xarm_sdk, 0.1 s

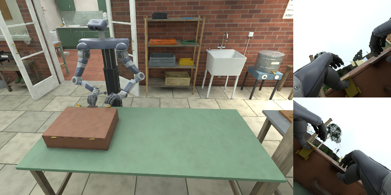R 562 7 927, 84 12 -53, 52 11 85, 23, tips 15 28 125, 21 66 126, 4 66 125, -13 66 122, -28 68 109. L 587 150 952, 85 -34 -41, -38 15 -91, 53, tips 15 -13 124, 21 -81 125, 4 -81 125, -12 -82 121, -27 -84 109. Base. Camera 1749 598 1744, -85 -7 -52, -7 100 -2
right.set_servo_cartesian([562.3, 7.2, 926.9, 122.1, 2.0, 99.2])
right.set_gripper_position(201)
right.move_thumb(15.0, 28.0, 124.6)
right.move_index(20.6, 65.6, 125.7)
right.move_middle(3.8, 65.9, 125.2)
right.move_ring(-12.6, 66.3, 121.9)
right.move_little(-28.0, 68.5, 109.3)
left.set_servo_cartesian([587.4, 149.9, 951.7, -114.3, -0.2, -111.8])
left.set_gripper_position(471)
left.move_thumb(14.8, -13.2, 124.2)
left.move_index(21.1, -81.3, 125.5)
left.move_middle(3.8, -81.4, 125.2)
left.move_ring(-12.4, -82.0, 121.5)
left.move_little(-27.1, -83.9, 109.2)
base.move(0.0, 0.0, 0.0)

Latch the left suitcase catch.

right.set_servo_cartesian([563.8, 7.3, 939.7, 124.8, 1.9, 102.1])
right.set_gripper_position(155)
right.move_thumb(15.0, 32.0, 124.1)
right.move_index(20.6, 62.6, 125.2)
right.move_middle(3.8, 64.2, 125.2)
right.move_ring(-12.6, 63.9, 121.9)
right.move_little(-27.0, 65.1, 109.3)
left.set_servo_cartesian([588.7, 150.0, 952.8, -114.0, -0.1, -111.8])
left.set_gripper_position(338)
left.move_thumb(14.1, -21.4, 123.3)
left.move_index(21.0, -80.9, 125.5)
left.move_middle(3.8, -80.9, 125.2)
left.move_ring(-12.3, -81.3, 121.5)
left.move_little(-27.0, -83.2, 109.2)
